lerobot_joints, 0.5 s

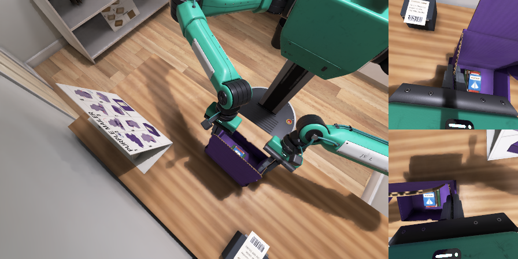R joints 101 30 -97 95 -94 81 -117, 653 -103 1017, 25 1 -97, 5 -100 1, 3. L joints 89 37 -90 113 51 -78 76, 646 110 996, 63 -5 -78, -7 -100 1, 4. Torso joints 608. Base. Camera 864 -19 1628, -26 -23 -94, -65 76 -1
{"right_j1.pos": 100.9, "right_j2.pos": 29.7, "right_j3.pos": -97.0, "right_j4.pos": 95.5, "right_j5.pos": -94.1, "right_j6.pos": 81.1, "right_j7.pos": -116.9, "right_grip.pos": 3, "left_j1.pos": 89.3, "left_j2.pos": 37.0, "left_j3.pos": -90.4, "left_j4.pos": 113.0, "left_j5.pos": 51.4, "left_j6.pos": -78.0, "left_j7.pos": 76.2, "left_grip.pos": 4, "t1.pos": 608.4, "forward.pos": 0.0, "left.pos": 0.0, "turn_left.pos": 0.0}

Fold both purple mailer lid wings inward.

{"right_j1.pos": 101.1, "right_j2.pos": 28.3, "right_j3.pos": -97.2, "right_j4.pos": 94.8, "right_j5.pos": -94.3, "right_j6.pos": 82.3, "right_j7.pos": -110.6, "right_grip.pos": 5, "left_j1.pos": 89.3, "left_j2.pos": 33.9, "left_j3.pos": -90.3, "left_j4.pos": 111.9, "left_j5.pos": 50.4, "left_j6.pos": -83.2, "left_j7.pos": 82.3, "left_grip.pos": 0, "t1.pos": 608.4, "forward.pos": 0.0, "left.pos": 0.0, "turn_left.pos": 0.0}
